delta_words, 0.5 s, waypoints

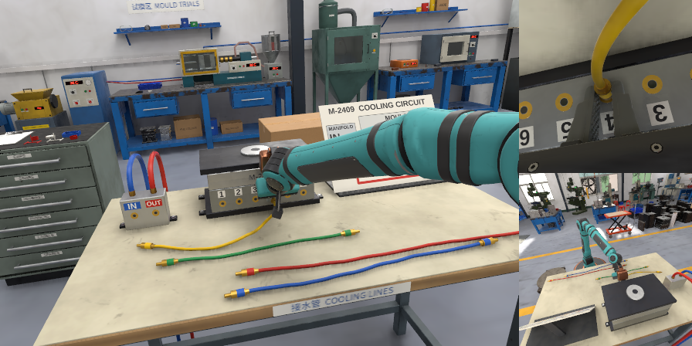R 10 441 941, -13 67 74, -99 0 -17, 14. Camera 1344, -2 36 93, 100 7 0

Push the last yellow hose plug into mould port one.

R up 1 near 5 tipaway 0 open 16
